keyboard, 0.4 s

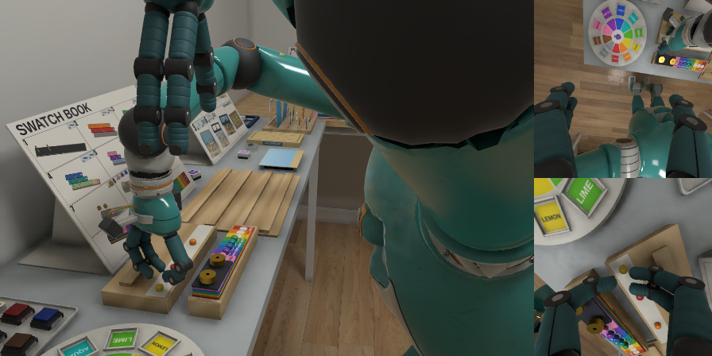R -163 383 560, 0 100 0, -79 0 61, 14, tips 0 -16 129, 12 16 131, -12 15 131. L -71 85 384, 0 100 0, 10 0 99, 126, tips 0 75 145, 12 -74 147, -12 -74 147. Base. Camera 431, 0 36 93, 100 0 0

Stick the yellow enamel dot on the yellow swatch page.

R> a1 f11
